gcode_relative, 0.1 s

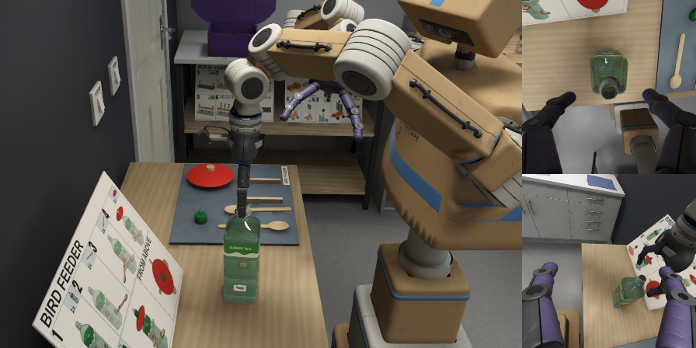R 298 66 381, 25 84 -48, 97 -19 18, 126, tips 0 -74 146, 0 74 147. L 447 123 251, 0 0 -100, -7 -100 0, 86, tips 0 52 146, 0 -51 147. Base. Camera 460 1011 812, -4 -87 -50, -100 3 3

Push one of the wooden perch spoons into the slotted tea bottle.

T2 G91 G1 X0.0 Y0.0 Z-3.0 A0.0 B0.0 C0.0 S86.3
